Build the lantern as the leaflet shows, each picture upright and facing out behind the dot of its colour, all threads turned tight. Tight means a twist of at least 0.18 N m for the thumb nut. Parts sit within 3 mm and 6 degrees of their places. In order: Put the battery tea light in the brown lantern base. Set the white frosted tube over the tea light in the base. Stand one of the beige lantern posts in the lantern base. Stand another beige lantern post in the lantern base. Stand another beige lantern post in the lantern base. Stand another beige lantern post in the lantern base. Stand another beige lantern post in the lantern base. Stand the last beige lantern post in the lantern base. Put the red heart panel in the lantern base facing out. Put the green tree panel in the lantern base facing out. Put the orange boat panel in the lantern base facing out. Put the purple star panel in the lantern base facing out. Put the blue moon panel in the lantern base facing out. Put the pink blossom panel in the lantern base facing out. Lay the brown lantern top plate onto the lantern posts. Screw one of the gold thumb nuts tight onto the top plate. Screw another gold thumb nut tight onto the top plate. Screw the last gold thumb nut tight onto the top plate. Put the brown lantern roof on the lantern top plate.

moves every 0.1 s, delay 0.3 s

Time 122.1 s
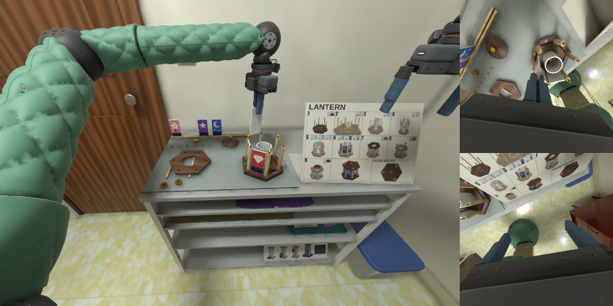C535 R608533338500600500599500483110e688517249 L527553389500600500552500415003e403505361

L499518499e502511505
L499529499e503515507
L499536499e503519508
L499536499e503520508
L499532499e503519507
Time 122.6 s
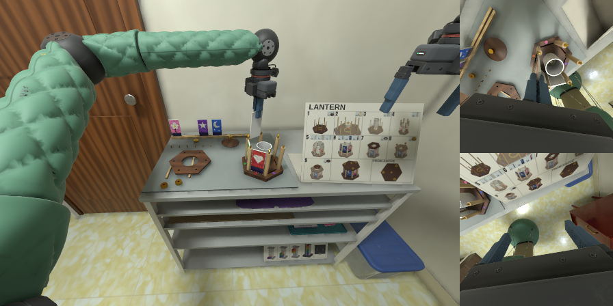C535 R608533338500600500599500483110e688517249 L527562389501600500552500415003e402509363

L498524499e503515506
L499518499e504512505
L499510499
L499507499
L499505500
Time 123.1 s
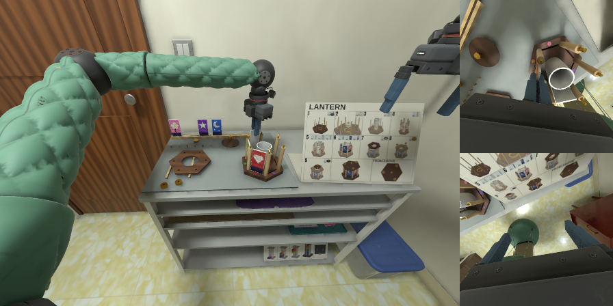C535 R608533338500600500599500483110e688517249 L527578389501600500552500415003e402516365

L499505499
L499505499
L499505499
L499503499
hold
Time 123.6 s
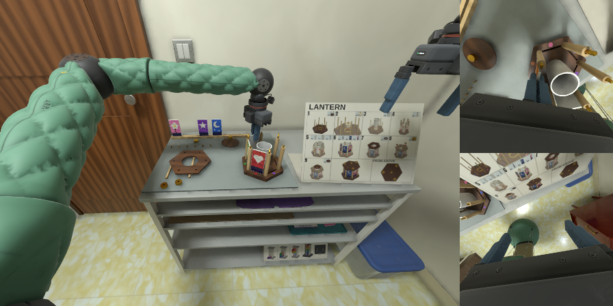C535 R608533338500600500599500483110e688517249 L527582389501600500552500415003e402518366

hold
L499499499500500500510
L499499499500500500505
hold
hold
hold
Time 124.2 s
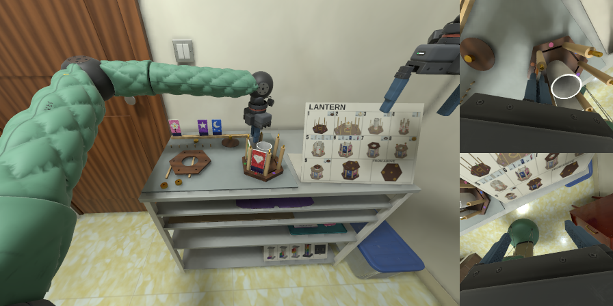C535 R608533338500600500599500483110e688517249 L527583389501600500552500415005e402519366

hold
hold
hold
L499497500
L499491500
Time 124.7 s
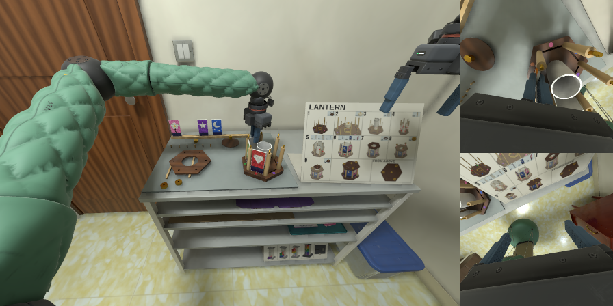C535 R608533338500600500599500483110e688517249 L527584389501600500552500415006e402519366

L499485499
L499480498e503493499
L498479499e504492499
L499482499e504495500
L499487499e505499501
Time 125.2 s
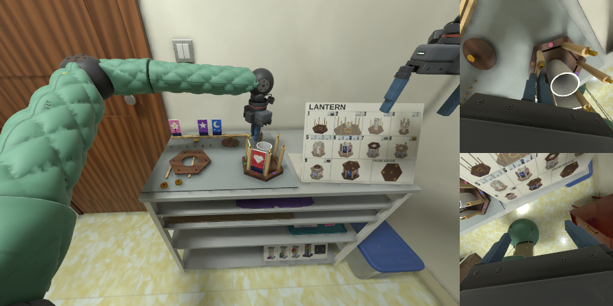C535 R608533338500600500599500483110e688517249 L527579389501600500552500415006e402516365

L499493500e504500501
Le504503502
hold
hold
hold
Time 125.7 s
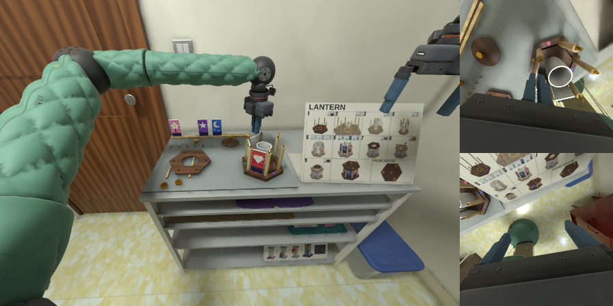C535 R608533338500600500599500483110e688517249 L527573389501600500552500415006e402513364

L493499503500493500516
L485499510500484500500
L474500519500471499500e485500495
L464501526500459499500e480498492
L459500530500453500500e478499491
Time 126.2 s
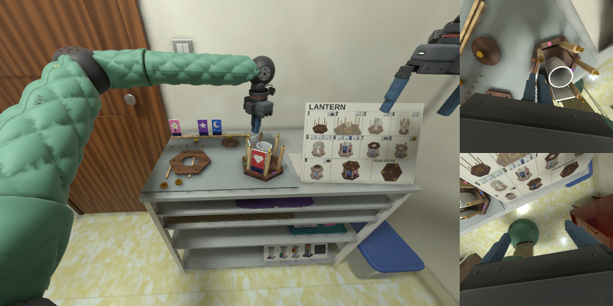C535 R608533338500600500599500483110e688517249 L524573391501600500562500422022e400514364

L457500532499450500500e479499491
L455501534499448500500e480499491
L456501533500450500500e482501492
L457500533500450501500e485501493
L457500532500449501500e488501494
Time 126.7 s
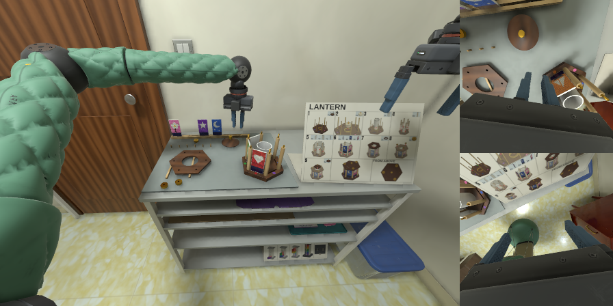C535 R609533338500600500599500483110e688517249 L505574406501600500599499489022e386512357

L457501532500449500500e489501494
L456501533500449500500e491501495
L460500530500453500500e495501498
L464500527500458501500e497501499
L470501522501465501500e500502501
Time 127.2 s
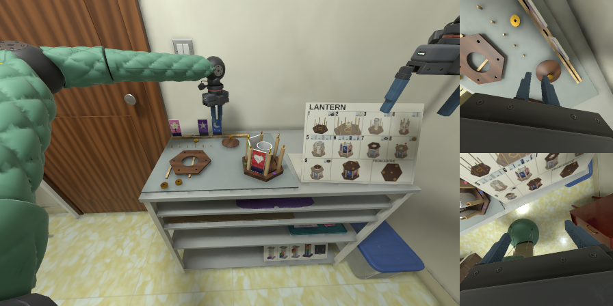C535 R609532338500600500599500483110e688518248 L481575425501600500565500576022e376511352

L478501516501474500500e502502502
L486502509500482500500
L494502503500489500500
L498502500
hold
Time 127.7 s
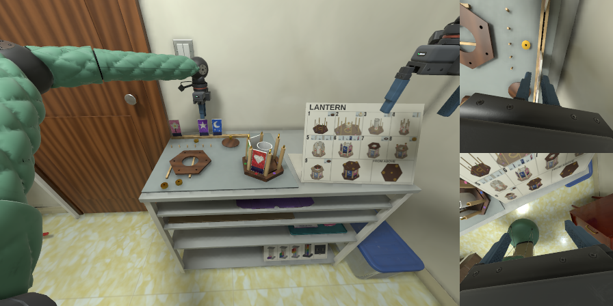C535 R609533337500600500599500483110e688518248 L465577438500600500501500600022e374510350

L499499499
hold
hold
L499503499
L499509499
L499514499
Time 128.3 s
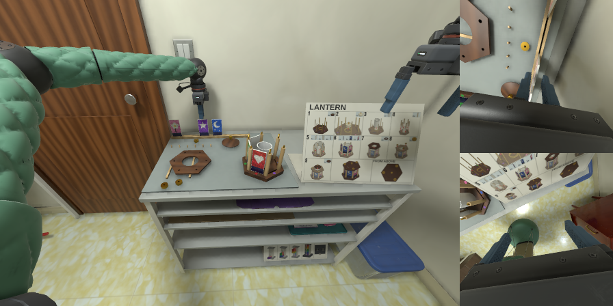C535 R609533337500600500599500483110e688518248 L465577438500600500497500600022e373511350

L500516499
L500513499
L499509499
hold
hold
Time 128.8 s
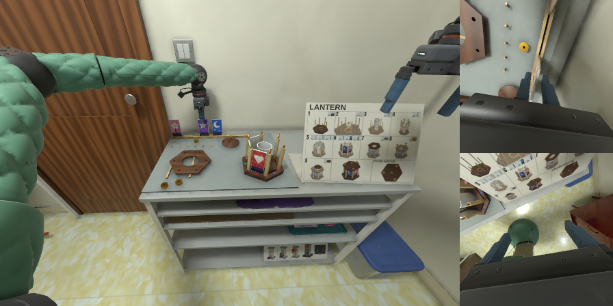C535 R609533338500600500599500483110e688518248 L465585438500600500497500600022e373514351

L499499499
Le507499504
hold
hold
L499498499500500500478
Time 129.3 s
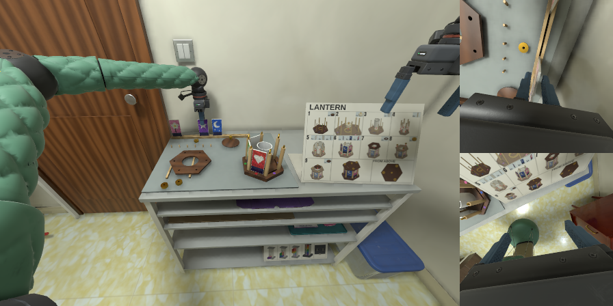C535 R609533337500600500599500483110e688518248 L465586438500600500497500600022e373514351

hold
hold
hold
L499497498
L499491498
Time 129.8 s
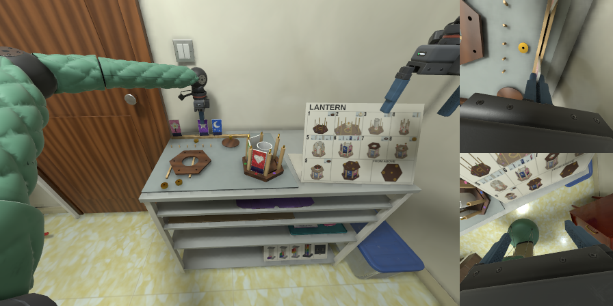C535 R609533337500600500599500483110e688518248 L465586438500600501497499600003e373514351

L499482498
L499470498499498500500
L499459498499497500500e508488500
L500449499500496500500e510481498
L502441497500494500500e512478497
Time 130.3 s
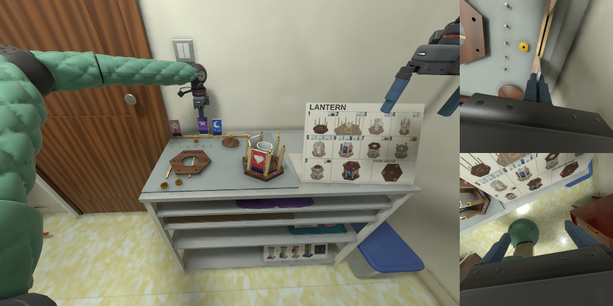C535 R609533337500600500599500483110e688518248 L465579438500600500496500600003e373511350

L510443489500493500500e513479498
L520451479500492500500e514479498
L530469469500492500500e515482500
L539484460500493500500e516486502
L542495458500494500500e517489504
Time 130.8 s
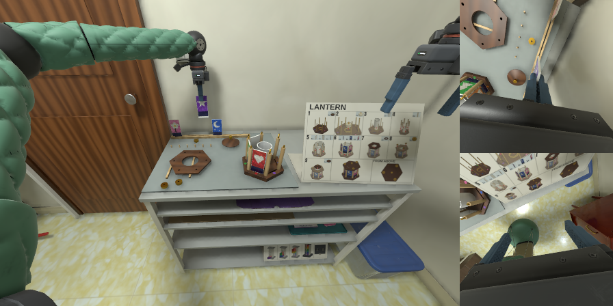C535 R609533337500600500599500483110e688518248 L470551434500600500484500599003e377499346

L543498457500494500500e519489505
L542499458499494500500e520490505
L542498457499494499500e523489505
L542499456500494499500e525488505
L543499457500494500500e527488506
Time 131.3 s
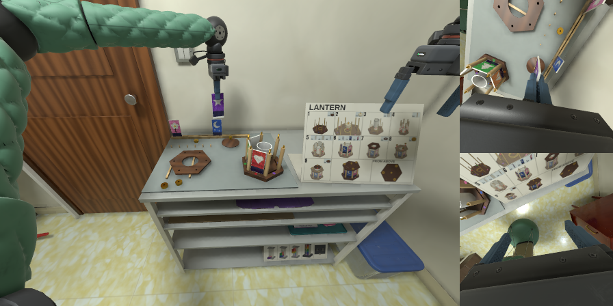C535 R609533338500600500599500483110e688518248 L495547409499600500471500596003e384490346

L543499457500494500500e530488506
L541499458500494499500e531488505
L542499457499494499500e534487505
L541498458499494499500e536487505
L539498460500494499500e536488504
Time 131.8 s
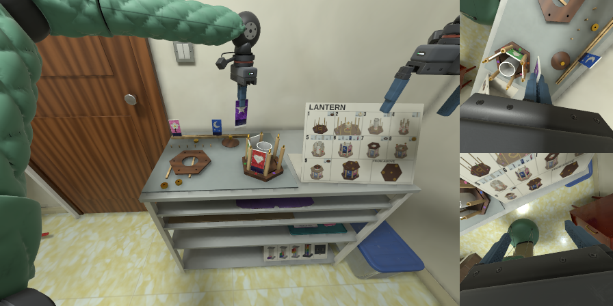C535 R609533338500600500599500483110e688518249 L517547388499600501461499592003e397481346

L536499464500495500500e535490503
L531499468500496500500e533492502
L524500474500496499500e527495502
L515506483500497499500e520500504
L507512491500498500500e514504507
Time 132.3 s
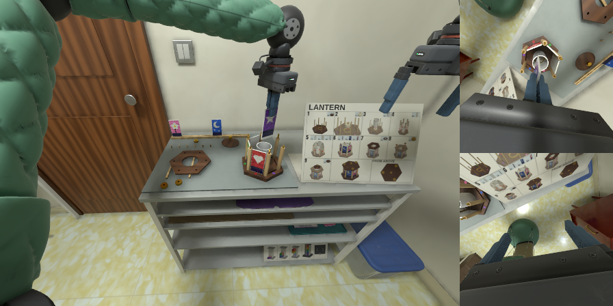C535 R608533338500600500599500483110e687517249 L539547366499600500451499587003e414473346

L502512497500498500500e509507508
L500508499e506506506
Le505505504
hold
hold
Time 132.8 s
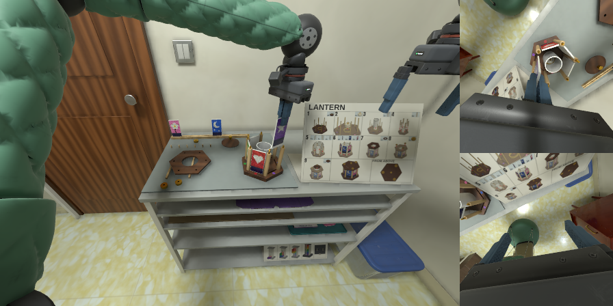C535 R608533338500600500599500483110e687517249 L542553363499600500448499585003e419472347

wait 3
L498499499
hold
L498499499
hold
hold
L499501499
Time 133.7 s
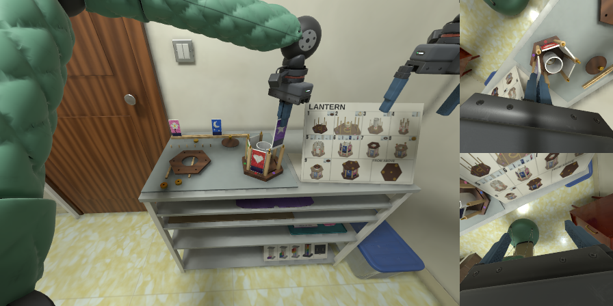C535 R608532338500600500599500483110e687517249 L542553363499600500448499585003e419472347

L499504499
L499510499
L499518499e507509509
L499528499e508512511
L499536499e509516513
L499536499e510517514
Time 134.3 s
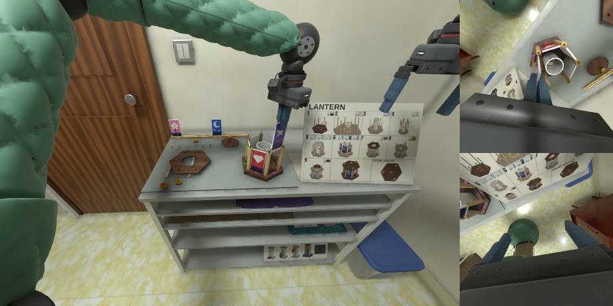C535 R608533338500600500599500483110e687517249 L542558363499600500448499585003e419474349

L499532499e509516513
L499525499e508513510
L499518499e507512508
L499511499e506509507
L499507499e505507506
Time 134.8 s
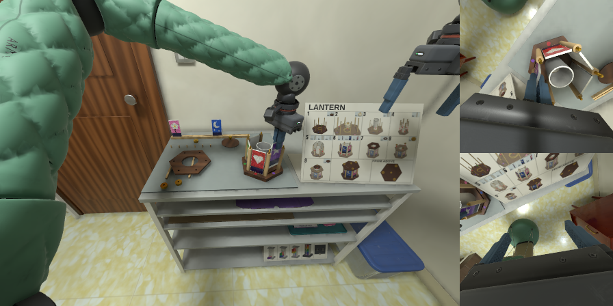C535 R608533338500600500599500483110e687517249 L542577363499600500448499585003e423481354

L499505499e505506505
L499505499e504507505
L499505500e505507505
L499505500e505507505
Le504506504
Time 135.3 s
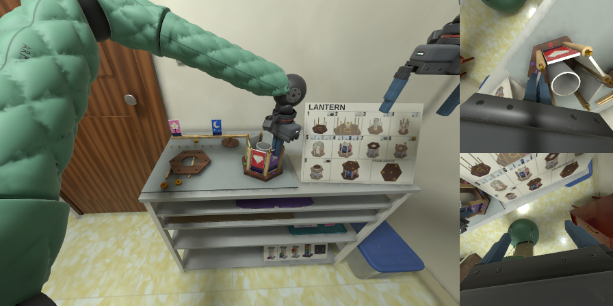C535 R608533338500600500599500483110e687517249 L542582363500600501448499585003e423483355

hold
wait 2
L499499499500500500510
L499499499500500500505
hold
hold
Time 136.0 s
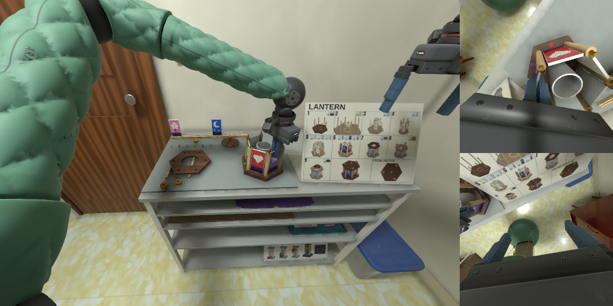C535 R608532338500600500599500483110e687517249 L542583363499600500448499585005e424483355

hold
hold
hold
hold
L499495499
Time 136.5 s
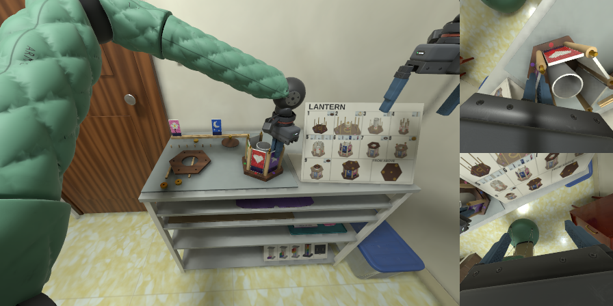C535 R608532338500600500599500483110e687517249 L542583363499600500448499585006e424483355

L499489499
L498482499
L499478499e499495497
L499479499e501495497
L499484499e501498500
L499491499e502502502
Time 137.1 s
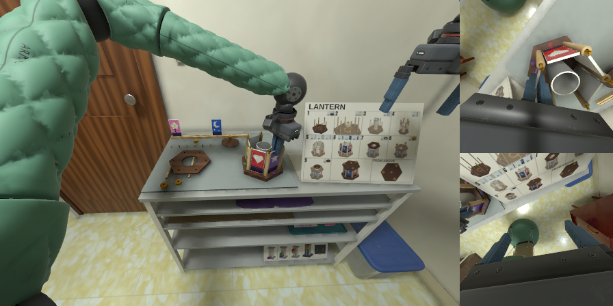C535 R608532338500600500599500483110e687517249 L542578363499600500448499585006e422481354

L499496500e503503503
Le504504503
hold
hold
L497491501500501500516
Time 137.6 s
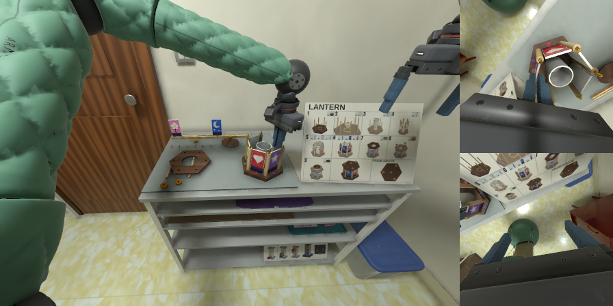C535 R608533338500600500599500483110e687517249 L542573363499600500448499585006e422480353

L493485506500503500500
L482487520500506499500e485508503
L471493535500507499500e476515505
L464498544500508500500e473520506
L461501547500508500500e474522506
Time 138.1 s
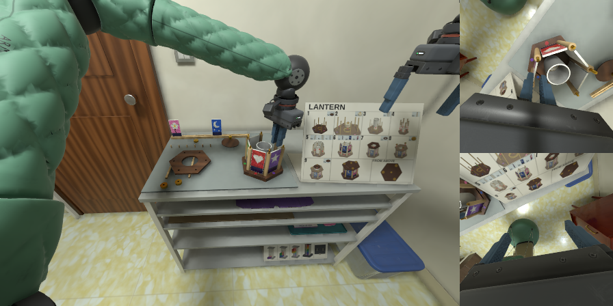C535 R608533338500600500599500483110e687517249 L540569365499600500451500587022e417480352

L461501548500508500500e474521505
L461500548500508500500e477521505
L462501546501508500500e481521505
L460501548501509501500e483521505
L461501548501509500500e486520505
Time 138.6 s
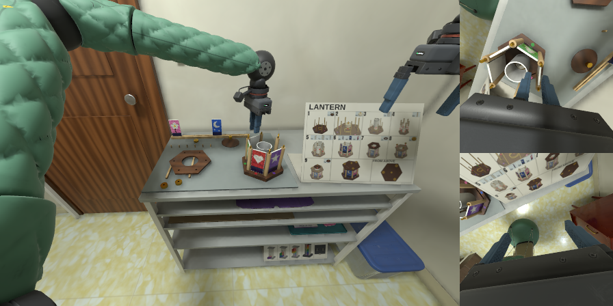C535 R608533338500600500599500483110e688517249 L521570390500600499465501594022e401490353

L462501547500508500500e489519505
L461500547500508500500e492518506
L463501545501508500500e495518507
L465501543501507500500e497517507
L469502537501507500500e501515507
